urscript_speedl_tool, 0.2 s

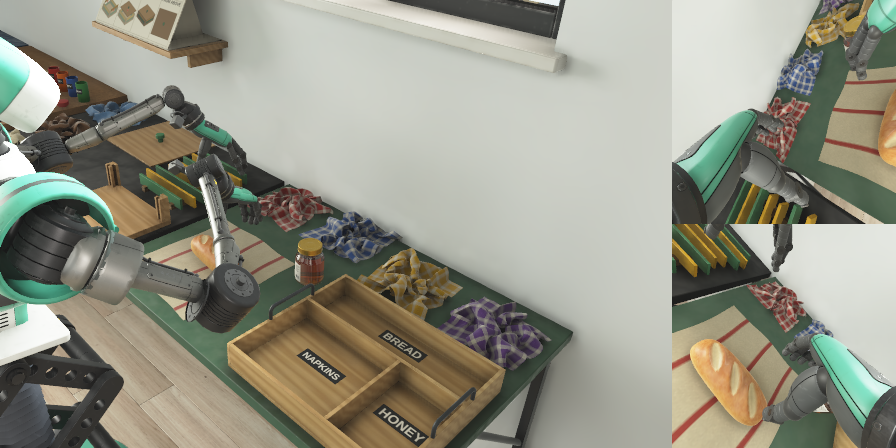R -207 775 1243, 1 100 0, 49 0 87, 83, tips 15 -2 124, 21 96 125, 4 96 125, -13 96 121, -27 94 107. L -276 734 1458, 0 100 0, -100 0 -9, 96, tips 15 12 123, 21 -106 124, 4 -106 125, -13 -107 122, -28 -104 102. Base. Camera 888, 2 52 85, 100 -5 0

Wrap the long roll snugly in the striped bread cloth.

speedl(in_tool([-0.134, 0.040, -0.029, -0.02, -0.01, -0.42]), a=5) # right
rq_move(33) # right
set_thumb([0.000, 0.000, 0.000]) # right
set_index([0.000, 0.000, 0.000]) # right
set_middle([0.000, 0.000, 0.000]) # right
set_ring([0.000, 0.000, 0.000]) # right
set_little([0.000, 0.000, 0.000]) # right
speedl(in_tool([0.000, 0.000, 0.000, 0.00, 0.00, 0.00]), a=5) # left
rq_move(0) # left
set_thumb([0.000, 0.000, 0.000]) # left
set_index([0.000, 0.000, 0.000]) # left
set_middle([0.000, 0.000, 0.000]) # left
set_ring([0.000, 0.000, 0.000]) # left
set_little([0.000, 0.000, 0.000]) # left
set_base([0.000, 0.000, 0.00])
